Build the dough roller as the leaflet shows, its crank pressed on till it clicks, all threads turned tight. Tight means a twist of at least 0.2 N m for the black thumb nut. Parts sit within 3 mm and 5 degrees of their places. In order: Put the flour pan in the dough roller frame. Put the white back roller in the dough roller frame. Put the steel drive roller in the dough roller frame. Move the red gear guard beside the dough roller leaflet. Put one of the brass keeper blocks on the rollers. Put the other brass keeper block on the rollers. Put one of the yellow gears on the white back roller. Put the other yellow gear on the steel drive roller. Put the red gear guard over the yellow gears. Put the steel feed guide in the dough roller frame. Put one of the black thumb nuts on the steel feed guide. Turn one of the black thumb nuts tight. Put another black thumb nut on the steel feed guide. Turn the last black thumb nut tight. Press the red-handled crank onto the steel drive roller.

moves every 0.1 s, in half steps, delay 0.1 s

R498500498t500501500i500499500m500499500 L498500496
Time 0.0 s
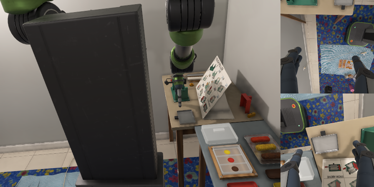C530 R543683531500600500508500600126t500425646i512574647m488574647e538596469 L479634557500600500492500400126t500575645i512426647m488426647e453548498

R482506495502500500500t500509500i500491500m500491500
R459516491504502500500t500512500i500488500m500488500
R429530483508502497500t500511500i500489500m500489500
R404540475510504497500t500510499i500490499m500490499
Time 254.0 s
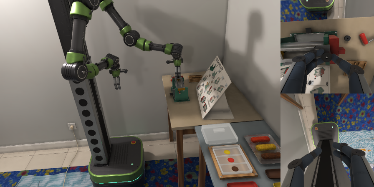C530 R442679587499600496498496400028t500477646i512522647m488522647e403606491 L555685620501600499520501598014t500517645i512484647m488487645e472606629

L494498494502572498500
L494498494502572498500
L494498494502572498500
L494498494502572498500
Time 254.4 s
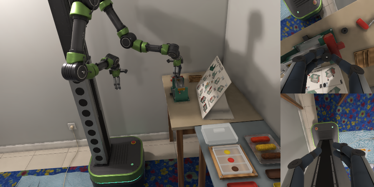C530 R442679587499600496499496400028t500476646i512522647m488522647e403606491 L555685620501600499554500584014t500517645i512484647m488488645e465610631

L494498496502572498500
L494498496502572498500m500513494
L494498496502572498500
L494498496502572498500
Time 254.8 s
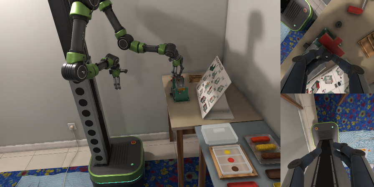C530 R442679587499600496499496400028t500476646i512522647m488522647e403606491 L556685620501600499581500558014t500517645i512483647m488489645e459613634

L492498499502572498500
L492498501502572498500i500525489m500508497
L494498502502570498500i500526488m500505497
L494498502502554498500
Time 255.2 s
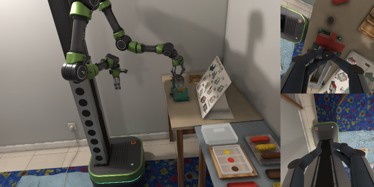C530 R442679587499600496498496400028t500476646i512522647m488522647e403606490 L555685619501600499597500524011t500516645i512482647m488494644e455615637

L494498504502534498500m500502499
hold
Li500529487m500501499
hold
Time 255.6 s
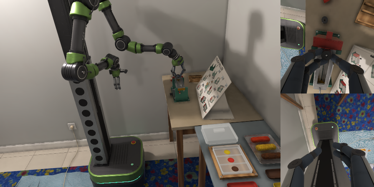C530 R442679587499600496498496400028t500476646i512522647m488522647e403606491 L556685618501600499600499506011t500516645i512480647m488495644e453616638

hold
Lt500485493i500519493m500500499
Lt500497499i500503499m500500499
Lt500501500i500499500m500499500
Lt500502500i500498500m500497500
Lt500503500i500497500m500495501
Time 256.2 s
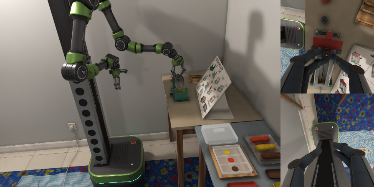C530 R442679587499600496499496400028t500476646i512522647m488522647e403606491 L555685618501600499600499505014t500518645i512478648m488495643e453616638

Lt500506500i500495500m500488501
Lt500507500i500496499m500480502
Lt500504500i500499499m500476503
Lm500474504
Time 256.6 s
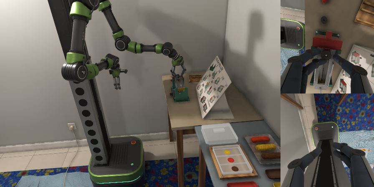C530 R442679587499600496499496400028t500476646i512522647m488522647e403606491 L556685619501600499600499505026t500524645i512474647m488488643e453616638

Li500501500m500487502
Li500501500m500500501
Lm500506500
Li500501500
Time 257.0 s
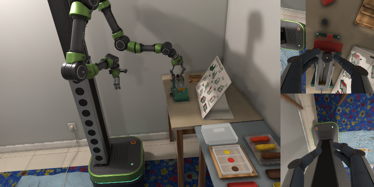C530 R441679587499600496499496400028t500476646i512522647m488522647e403606491 L555685620501600499600499505034t500525645i512475647m488471647e452616639

hold
hold
hold
L496476498t500504500i500497500m500497500
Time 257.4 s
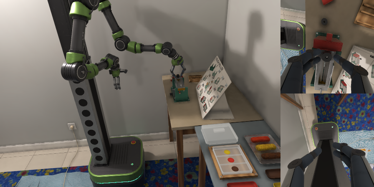C530 R441679587499600496499496400028t500476646i512522647m488522647e403606491 L555685620501600500600499504032t500525645i512476647m488475647e453616639

L496454496
L496436496i500497500
L494436496500502500500
L494454496
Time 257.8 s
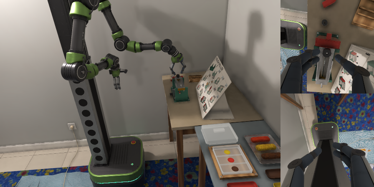C530 R441679587499600496499496400028t500476646i512522647m488522647e403606491 L555678620502600500600498504038t500529645i512473647m488473647e452616639

hold
L498492498
hold
hold
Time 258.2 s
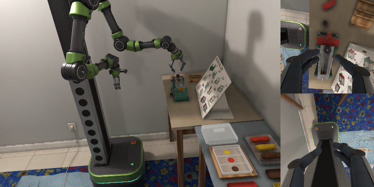C530 R441679587499600496499496400028t500476646i512522647m488522647e403606491 L555673620502600499600498504039t500529645i512473647m488472647e451616639

hold
B503497500
B511487500
B521475499
L503504492 B527467498
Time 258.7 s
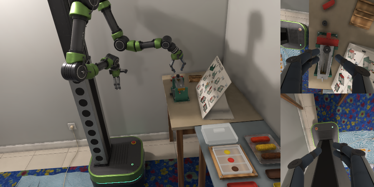C530 R442679586499600496499496400028t500476646i512522647m488522647e405606489 L555673619502600499600498504039t500529645i512473647m488472647e452616638

B525467496
B515477496
hold
hold
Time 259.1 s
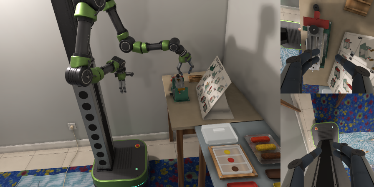C530 R454679570498600497498497400028t500477646i512522647m488522647e413606478 L568675602501600500600499503039t500529645i512473647m488472647e463616625

hold
hold
R486502505
R501504486
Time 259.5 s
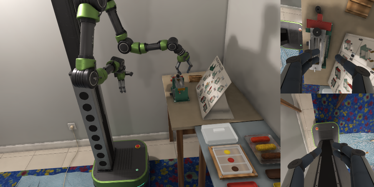C530 R451679575500600496499496400028t500477646i512522647m488522647e419607478 L563673608502600499600498504039t500529645i512473647m488472647e458617627

R512506475
R512506477
R505504488
hold
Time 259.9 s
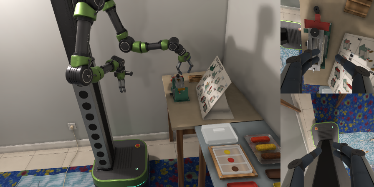C530 R452679574499600496498496400028t500477646i512522647m488522647e414606479 L567674606501600500600499503039t500529645i512473647m488472647e463616626

hold
hold
hold
R494500498 L494496523500496500500 B500500500
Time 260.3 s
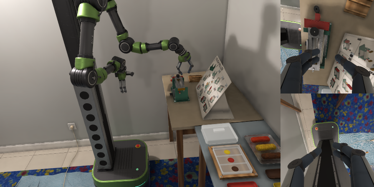C530 R453679574499600496499496400028t500477646i512522647m488522647e417607478 L565673607501600499600499504039t500529645i512473647m488472647e460617627

L497496544500490500500
L494496581502484502500
L484492605502480502500
R494502500 L469494627502476502500
